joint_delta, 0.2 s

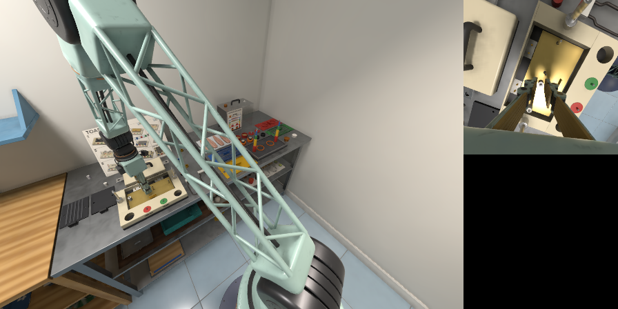R joints -19 43 106 0 31 94, 746 242 58, 0 0 -100, -97 -25 0, 23. Torso joints 154. Base. Camera 50 161 743, 63 -44 -64, -57 -82 0

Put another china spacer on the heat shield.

R500495499500506500507 B500500500
